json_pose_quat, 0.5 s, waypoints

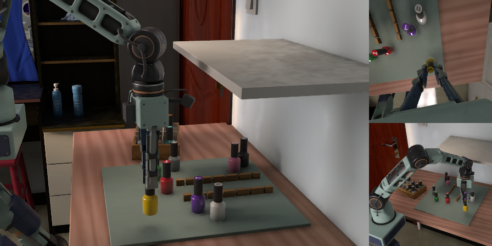R 410 -373 131, 0 -1 -100, 11 -99 1, 20. Base. Camera 290 -1277 536, 20 93 -30, 98 -21 0
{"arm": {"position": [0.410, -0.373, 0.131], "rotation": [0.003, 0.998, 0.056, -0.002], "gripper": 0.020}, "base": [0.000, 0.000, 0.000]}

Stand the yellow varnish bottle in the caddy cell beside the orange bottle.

{"arm": {"position": [0.409, -0.177, 0.156], "rotation": [-0.002, 0.990, 0.140, 0.012], "gripper": 0.012}}
